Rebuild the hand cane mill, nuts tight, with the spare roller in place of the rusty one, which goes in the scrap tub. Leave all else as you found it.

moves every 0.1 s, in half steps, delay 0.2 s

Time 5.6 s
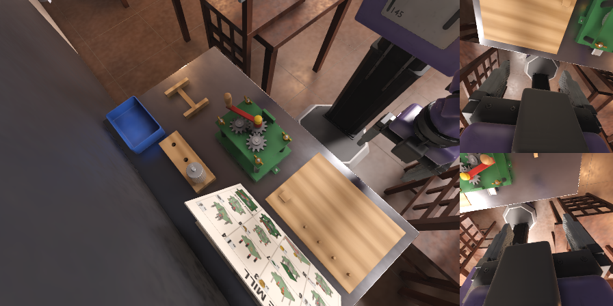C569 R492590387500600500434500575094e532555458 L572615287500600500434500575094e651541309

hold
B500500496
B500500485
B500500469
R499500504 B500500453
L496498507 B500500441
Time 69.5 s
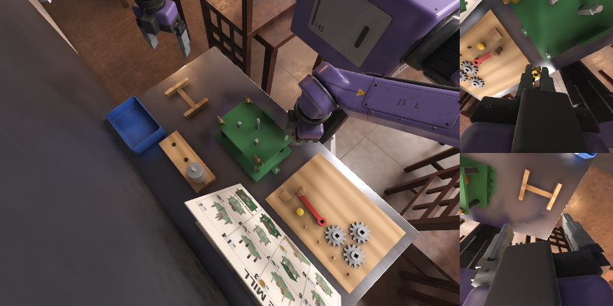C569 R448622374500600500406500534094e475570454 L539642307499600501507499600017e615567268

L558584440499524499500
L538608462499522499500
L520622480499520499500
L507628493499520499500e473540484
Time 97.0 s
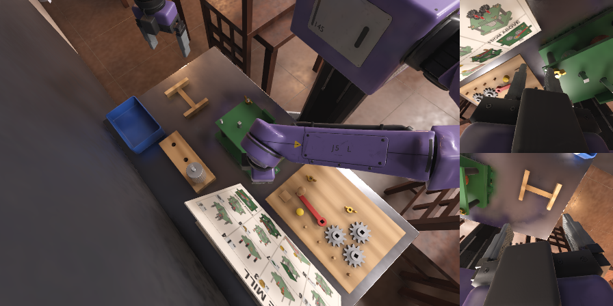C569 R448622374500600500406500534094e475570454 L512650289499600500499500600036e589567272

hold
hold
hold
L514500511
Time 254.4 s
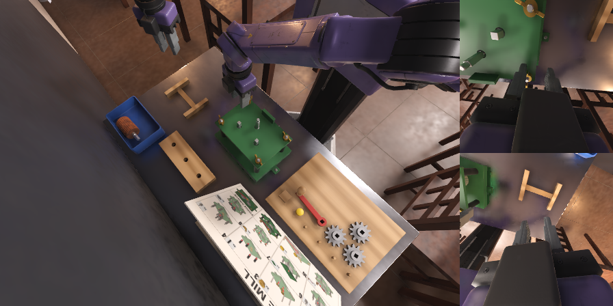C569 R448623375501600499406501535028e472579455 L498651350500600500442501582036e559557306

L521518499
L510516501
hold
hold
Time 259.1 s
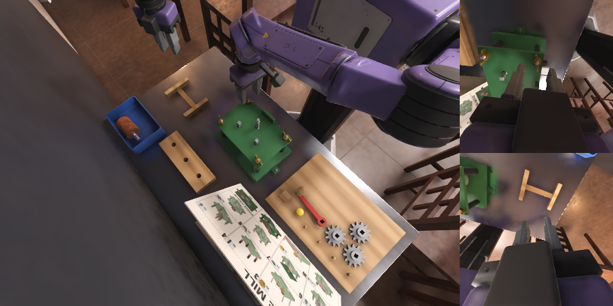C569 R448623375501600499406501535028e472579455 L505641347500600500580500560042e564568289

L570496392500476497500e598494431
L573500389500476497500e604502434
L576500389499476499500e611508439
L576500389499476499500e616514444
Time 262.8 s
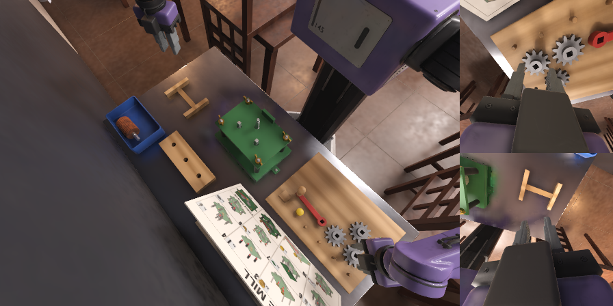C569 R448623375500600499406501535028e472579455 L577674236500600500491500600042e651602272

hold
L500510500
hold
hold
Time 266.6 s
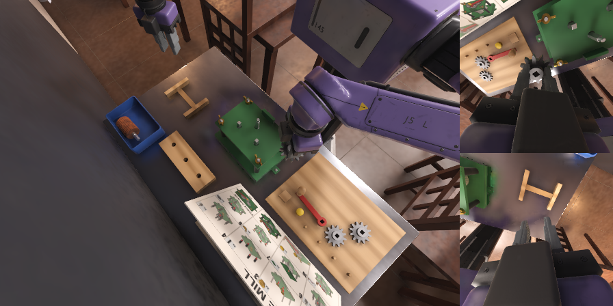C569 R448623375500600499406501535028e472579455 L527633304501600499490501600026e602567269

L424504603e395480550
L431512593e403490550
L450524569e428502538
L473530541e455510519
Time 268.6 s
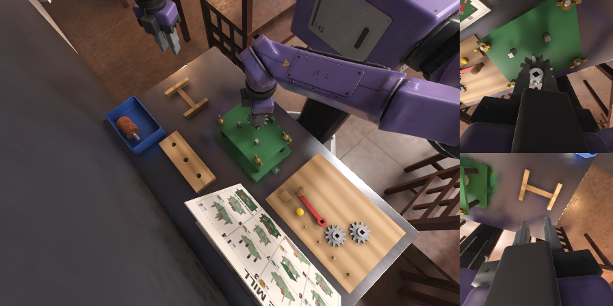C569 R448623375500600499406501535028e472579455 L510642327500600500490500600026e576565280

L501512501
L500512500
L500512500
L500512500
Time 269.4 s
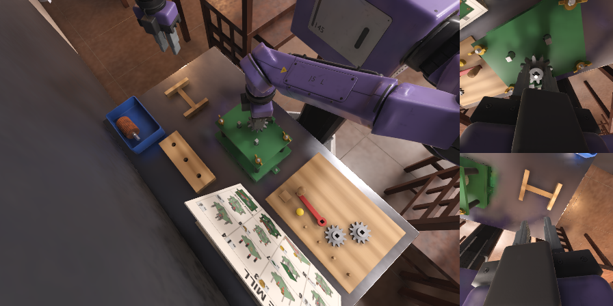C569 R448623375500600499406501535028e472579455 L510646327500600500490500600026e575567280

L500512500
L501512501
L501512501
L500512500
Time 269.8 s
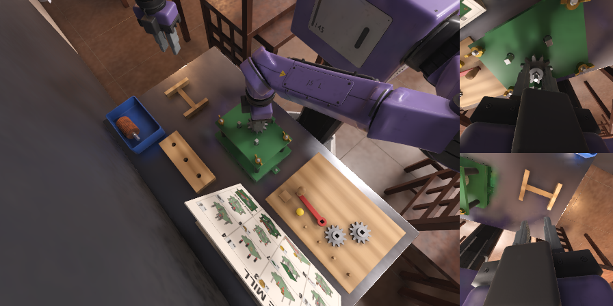C569 R448623375500600499406501535028e472579455 L510649327500600500490500600026e574569279

L500512500
L500512500
L500510500
hold
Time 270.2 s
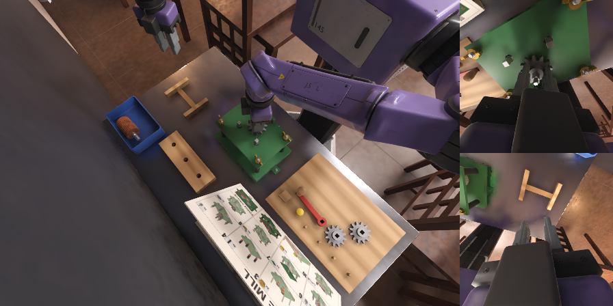C569 R448623375500600499406501535028e472579455 L510651327500600500490500600026e573570279

hold
L500498500
hold
hold
hold
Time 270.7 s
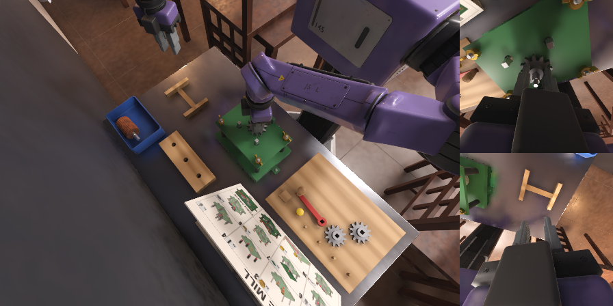C569 R448623375500600499406501535028e472579455 L510651327500600500490500600026e573570279

L500500500500500500517
hold
hold
hold
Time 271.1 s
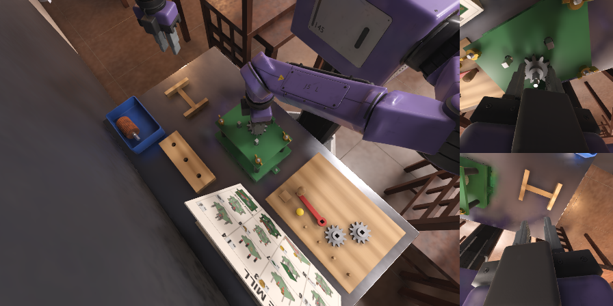C569 R448623375500600499406501535028e472579455 L510651327500600500490500600043e573570279

hold
L501488501
L501474501
L507448493
L516428479e540472492
L536436451e564480474
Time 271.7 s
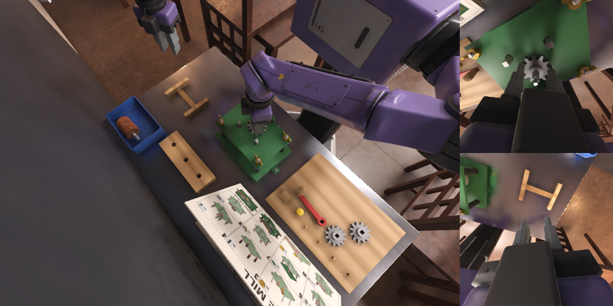C569 R448623375500600499406501535028e472579455 L510649327501600500490500600043e575568280

L557462424e587498457
L573486403e604512449
L579498395e612522449
L579500392e616528456
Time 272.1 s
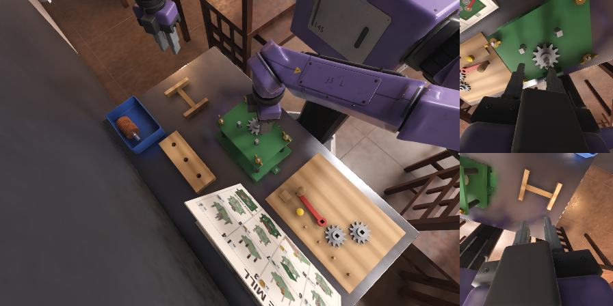C569 R448623375501600499406501535028e472579455 L516639318500600500490500600043e588566274

L580500393e616534464
L580500393499502499500e618540471
L580500393e618544480
L580502393e612548488
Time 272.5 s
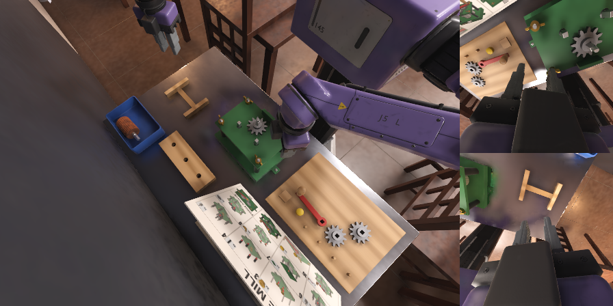C569 R448623375501600499406501535028e472579455 L530639300500600500490500600043e608572266

L580502393e606552497
L580502393e602556504
L580502393
L579506392
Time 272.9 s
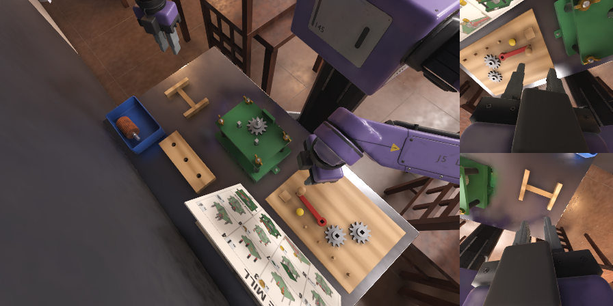C569 R448623375500600499406501535028e472579455 L543639282499600500491500600043e627581265

L579512392
L576528397
L570550406
L559578423499500499500
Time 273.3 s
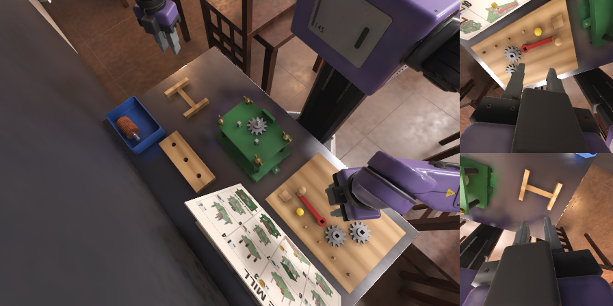C569 R448623375500600499406501535028e472579455 L556640263499600500491500600043e641590268

L544602442
L527616465
L514618480
L507600493
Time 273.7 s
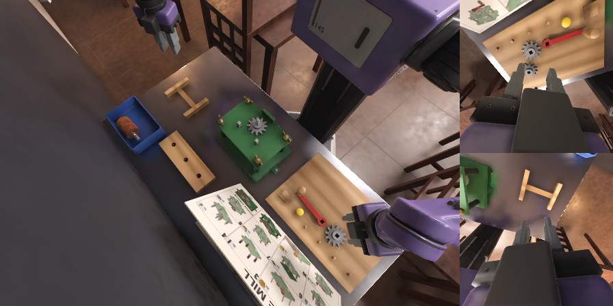C569 R448623375500600499406501535028e472579455 L565653251500600500491500600043e647597270

L503576497
L503546500
hold
hold
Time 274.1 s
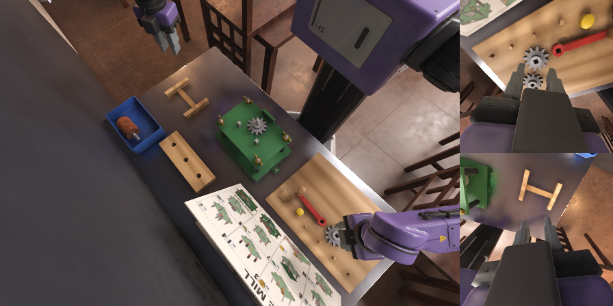C569 R448623375500600499406501535028e472579455 L566669249500600500491500600043e646598269

L500502500
hold
hold
L500510500
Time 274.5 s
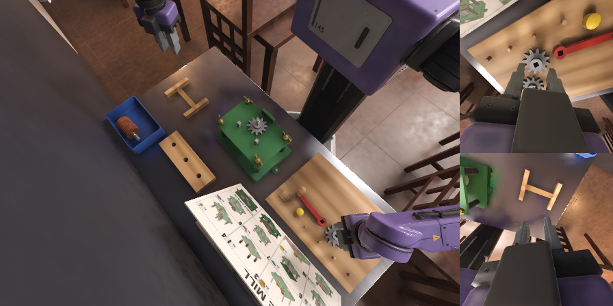C569 R448623375500600499406501535028e472579455 L567671249500600500491500600043e646598269

L500520500
L500530500
L497534500
L499534499
L500530500
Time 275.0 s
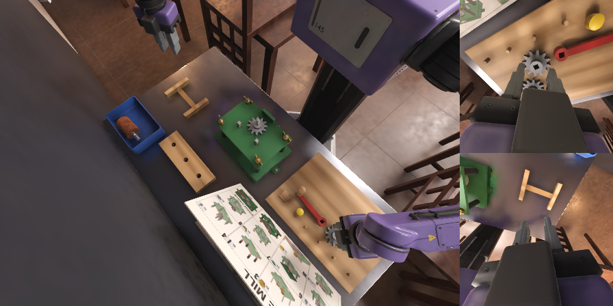C569 R448623375500600499406501535028e472579455 L567675249500600500491500600043e645598269

L501520501
hold
hold
L500500500
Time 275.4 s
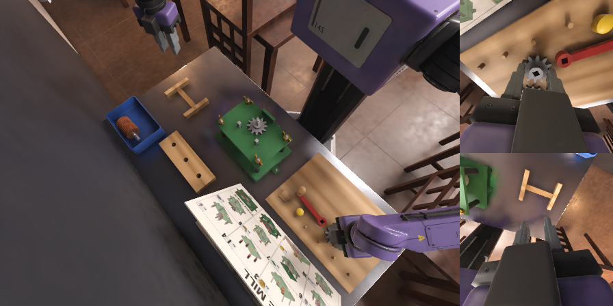C569 R448623375500600499406501535028e472579455 L566679249500600500491500600043e643598268

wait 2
L500500500501500501460
L500500500501500501460
L500500500500500500460
hold
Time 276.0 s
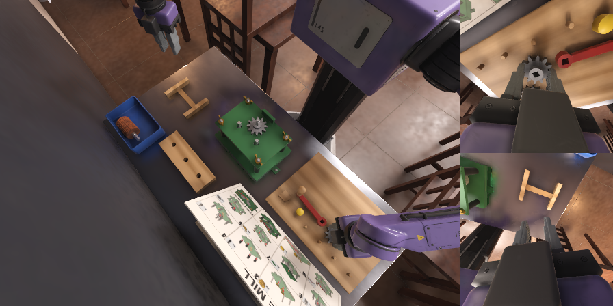C569 R448623375500600499406501535028e472579455 L566680249500600500491500600027e644598268

hold
hold
L500490500
L500476500
L500448500
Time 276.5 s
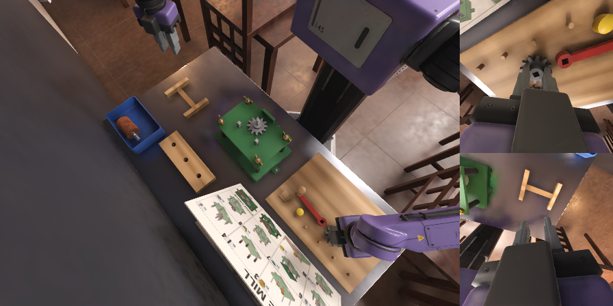C569 R448623375500600499406501535028e472579455 L566680249500600500491500600025e644598268

L499416501
L497390506
L493376510
L483374520
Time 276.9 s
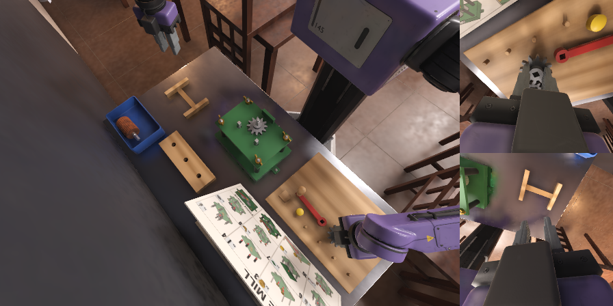C569 R448623375500600499406501535028e472579455 L566670249500600500491500600025e647598270

L469378534
L451394553
L436414572e446446480
L423440584
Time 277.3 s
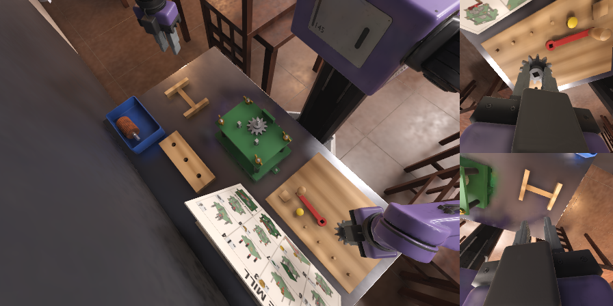C569 R448623375500600499406501535028e472579455 L563649253500600500491500600025e645594269

L416464594
L412480598
L412490601
L410496603e397446495
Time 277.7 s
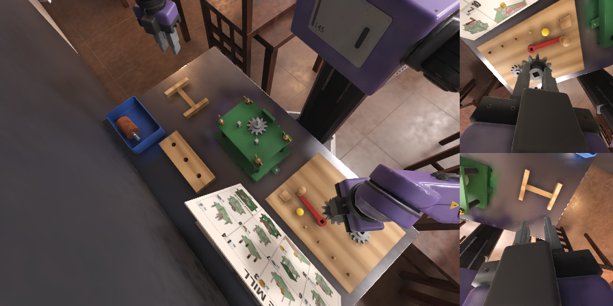C569 R448623375500600499406501535028e472579455 L550639267500600499491501600025e632583266

L410500603e391452501
L410500603e387458508
L409500601e384460516
L409500601e384464525
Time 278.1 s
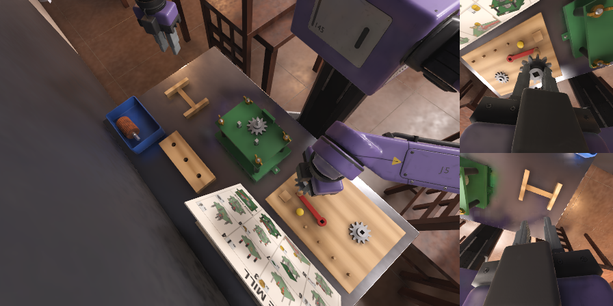C569 R448623375500600499406501535028e472579455 L535639284501600499491501600025e613574266

L410500603e384468533
L413502600e387476539
L416508594e394484543
L434520576e413498535
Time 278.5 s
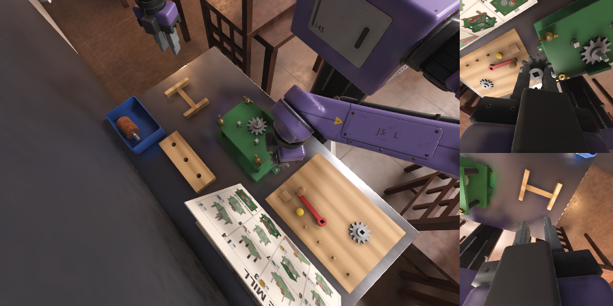C569 R448623375500600499406501535028e472579455 L520639301501600500491501600025e593568271

L459532549
L480532522
L494522506
hold
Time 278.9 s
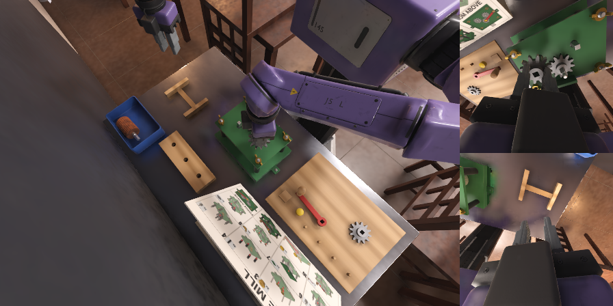C569 R448623375500600499406501535028e472579455 L509642313501600500491500600025e581568275

hold
hold
hold
L501502501
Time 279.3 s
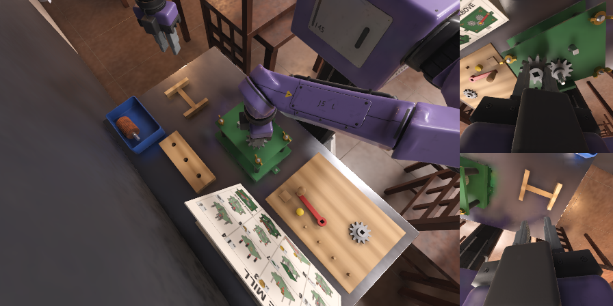C569 R448623375500600499406501535028e472579455 L509645313500600500491500600025e581569275

L501506501
L500510503
L500512503
L499512501
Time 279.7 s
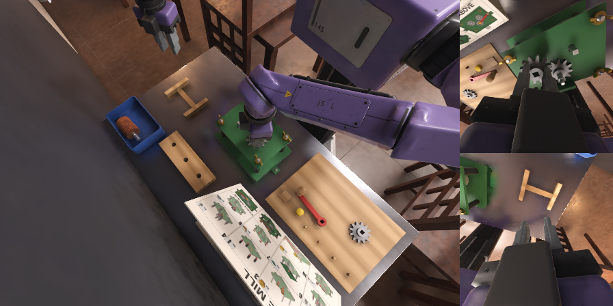C569 R448623375500600499406501535028e472579455 L509645313500600500491500600025e580569275

L500512500
L500512500
L501512501
L501512501
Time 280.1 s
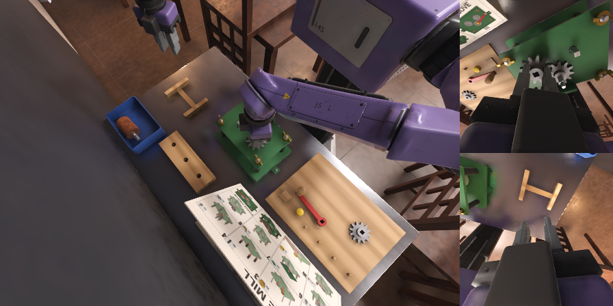C569 R448623375500600499406501535028e472579455 L509648314500600500491500600025e580570275

L500512500
L500512500
L500512500
L501510501
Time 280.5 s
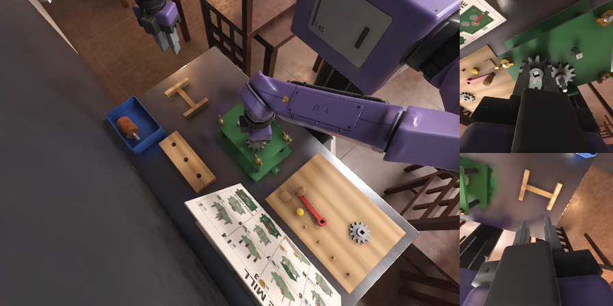C569 R448623375500600499406501535028e472579455 L509650314500600500492500600025e579571275

hold
hold
L500502500500500500517
hold
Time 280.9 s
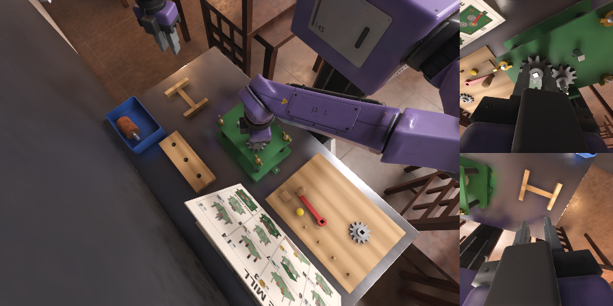C569 R448623375500600499406501535028e472579455 L509651314500600500491500600025e579571275

L500502500
hold
L500498500
L500484500
L501466499e511488500
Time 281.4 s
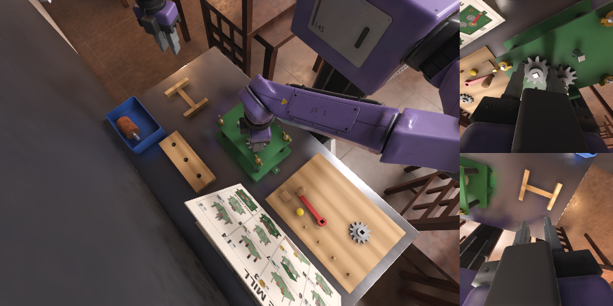C569 R448623375500600499406501535028e472579455 L509652314500600500492500600042e579571275

L511440492e525478497
L527426479e544474493
L553438457e574480478
L580466436e598498465
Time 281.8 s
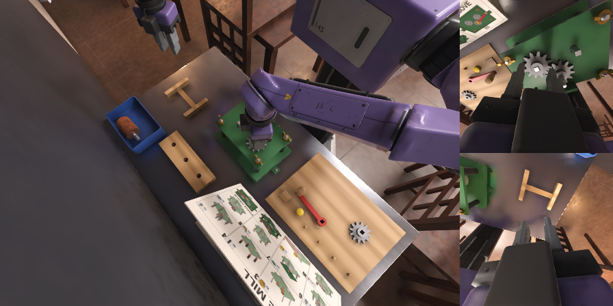C569 R448623375501600499406501535028e472579455 L510643312500600500491500600042e583568275

L598490420e615514460
L605498416e623526463
L607500415e626534471
L605500416e629542480
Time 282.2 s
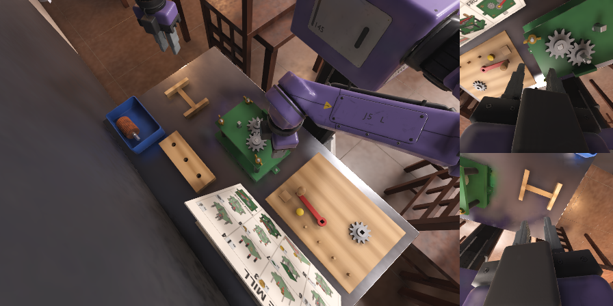C569 R448623375500600499406501535028e472579455 L525639300499600500491500600042e601569268

L605502419e629552488
L604502417e624558498
L605502416e623566508
L607502415e617578517
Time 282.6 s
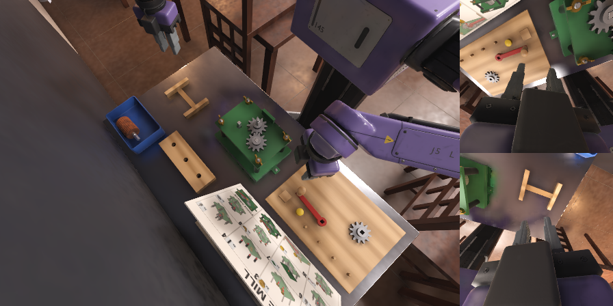C569 R448623375501600499406501535028e472579455 L543639286499600500491500600042e624577265

L605502416e612586525
L605502416e599592532
L604506417
L604512417
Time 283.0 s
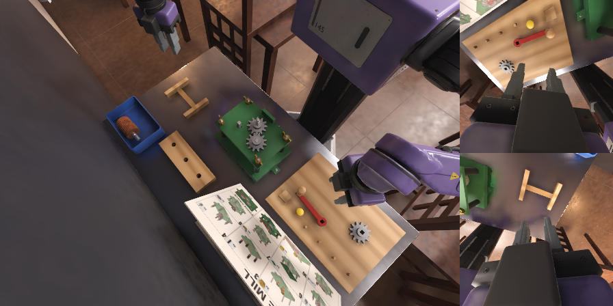C569 R448623375500600499406501535028e472579455 L560639271499600500491500600042e644592269

L598532420
L591554427
L574584441
L556604457
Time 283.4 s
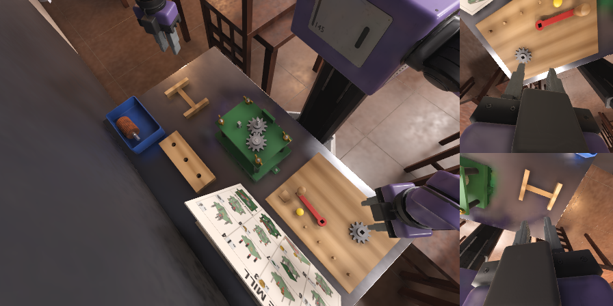C569 R448623375500600499406501535028e472579455 L577643257499600500491500600042e657608277

L534618475
L517616489
L507596496
L501572499499500499500
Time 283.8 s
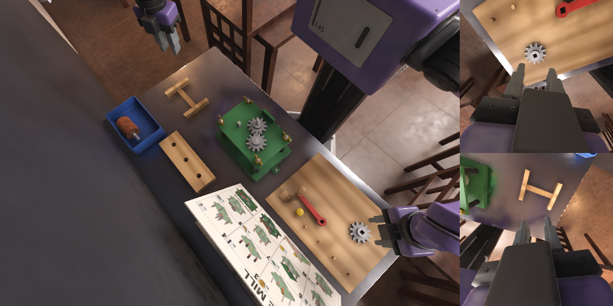C569 R448623375500600499406501535028e472579455 L584662252500600501491499600042e661617283

L500542500
hold
hold
hold
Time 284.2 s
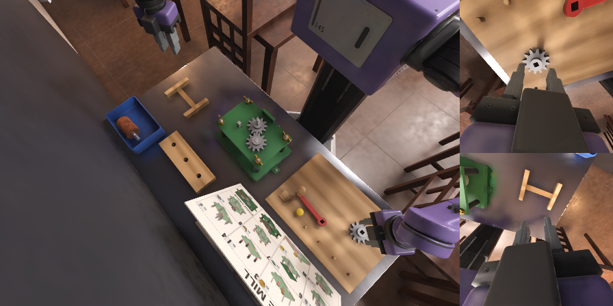C569 R448623375500600499406501535028e472579455 L584671252501600500491500600042e661618284

hold
L501510499e501512504
L503520500
L503530500
L500534500
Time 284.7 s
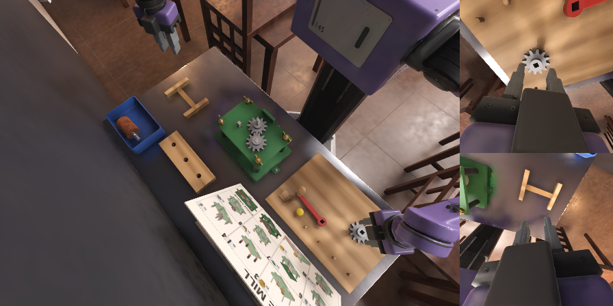C569 R448623375500600499406501535028e472579455 L584672252501600500491500600042e661620284

L500534500
L500530500
L500520500
hold
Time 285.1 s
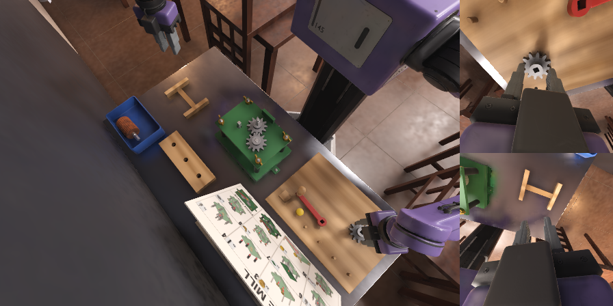C569 R448623375500600499406501535028e472579455 L585678252501600500491500600042e661621285

hold
hold
L500500500499500501460
L500500500499500501460
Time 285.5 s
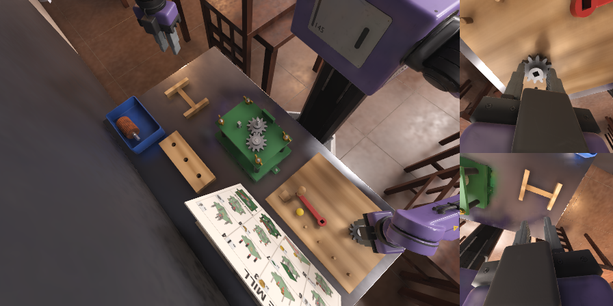C569 R448623375500600499406501535028e472579455 L585680252501600500491500600042e661621285

L501500501500500500472
hold
hold
hold
L500496500
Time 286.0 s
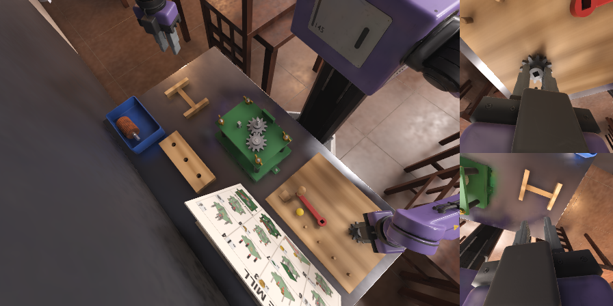C569 R448623375500600499406501535028e472579455 L585680252500600500491500600025e661621285

L500482500
L500462500
L500428500e504490499
L499400501e501482493
L497378503e496472484
